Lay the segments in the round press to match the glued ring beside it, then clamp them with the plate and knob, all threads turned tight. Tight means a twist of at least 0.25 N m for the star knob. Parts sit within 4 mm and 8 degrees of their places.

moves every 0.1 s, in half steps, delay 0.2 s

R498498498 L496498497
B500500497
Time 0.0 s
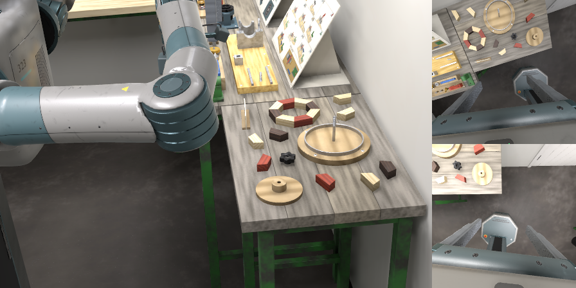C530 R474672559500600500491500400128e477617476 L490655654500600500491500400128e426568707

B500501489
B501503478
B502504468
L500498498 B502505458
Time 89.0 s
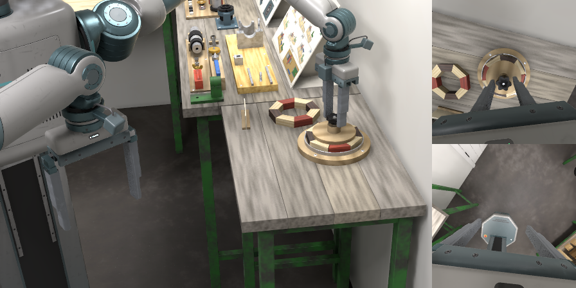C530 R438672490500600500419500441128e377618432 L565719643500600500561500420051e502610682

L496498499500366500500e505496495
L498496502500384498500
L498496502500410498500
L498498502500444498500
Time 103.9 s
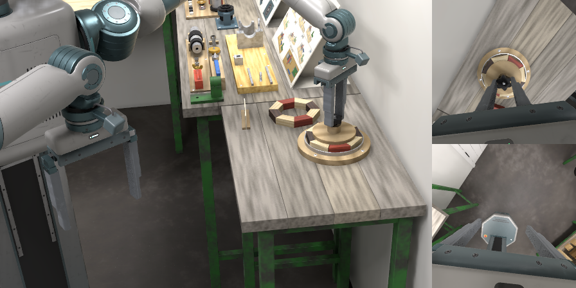C530 R438672490500600500419500441128e377618432 L565720643500600500418500442038e501613683

L498496498500640500500e500510502
L498496498500638500500
L498496498500638500500
L498496498500638500500
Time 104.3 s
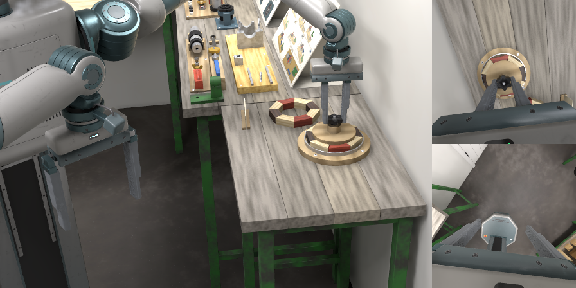C530 R438672490500600500419500441128e377618432 L565720643500600500402500520038e500614684

L496496497500640500500e502510500
L496496497500640500500
L496496497500640500500
L496496497500636500500
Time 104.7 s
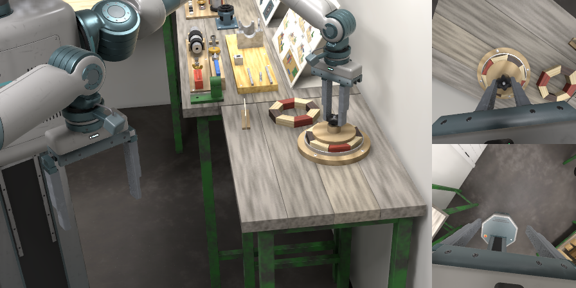C530 R438672490500600500419500441128e377618432 L565720643500600501448500585038e500615684

L496496497500616500500e502512500
L496496497500590500500
L496496499500554500500
hold
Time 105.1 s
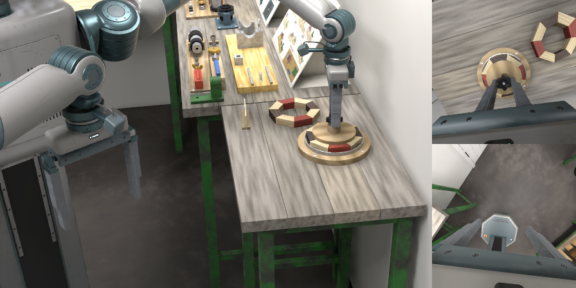C530 R438672490500600500419500441128e377618432 L565720643500600501520499598038e500616685

L496496499500510500500
hold
hold
hold
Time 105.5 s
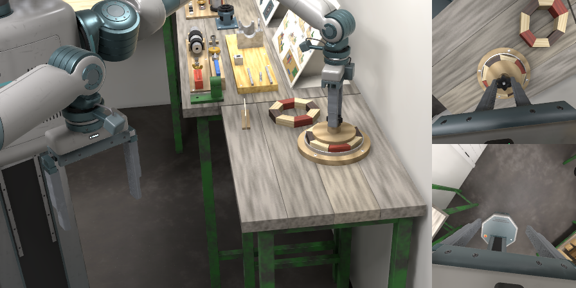C530 R438672490500600500419500441128e377618432 L565720643501600500537499593038e500616685

L496498499500484502513
L496498499500464502500
L498498500500426500500
L498498502500394500500
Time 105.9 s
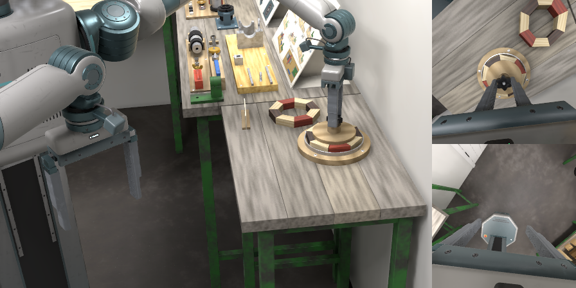C530 R438672490500600500419500441128e377618432 L565720643500600500533500594051e500616684

L498498502500372500500e502500498
L498498502500364500500
L498496500500362498500
L498498500500362500500
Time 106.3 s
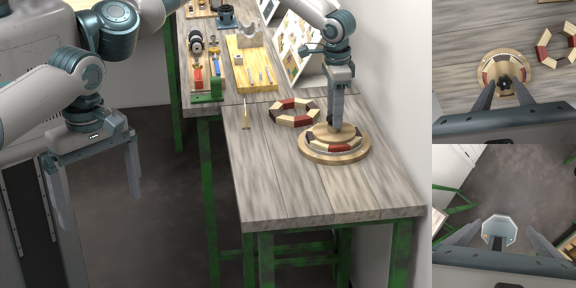C530 R438672490500600500419500441128e377617432 L565720643500600500473500596051e500616684

L498496500500362500500
L498498502500362500500e505498495
L498498502500362500500
L496498501500360500500
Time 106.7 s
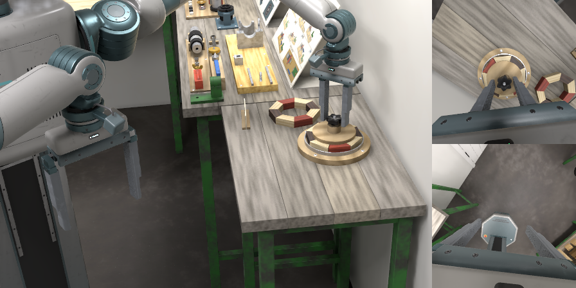C530 R438672490500600500419500441128e377618432 L565720643500600500411500546051e501614684

L496496501500360500500
L496496499500360500500e505496495
L498496500500362500500
L498498500500362500500
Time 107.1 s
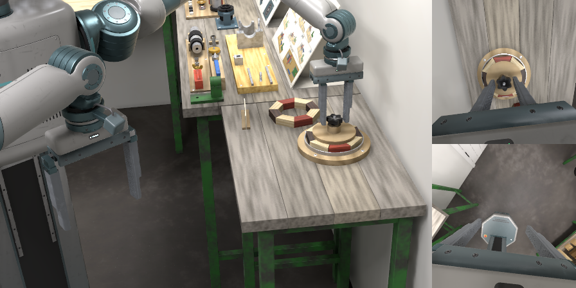C530 R438672490500600500419500441128e377618432 L565720643500600500406500467051e501613683

L498498500500362500500e507502495
L498498500500362500500
L498498500500362500500
L496498501500360500500
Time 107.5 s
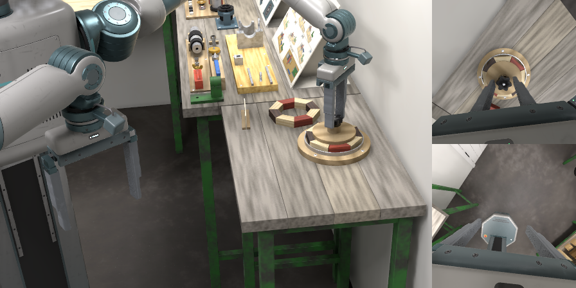C530 R438672490500600500419500441128e377617432 L565720643500600500460500408051e501612683

L496498501500360500500
L498496500500360500500
L498496500500362500500e505498495
L498496500500362500500
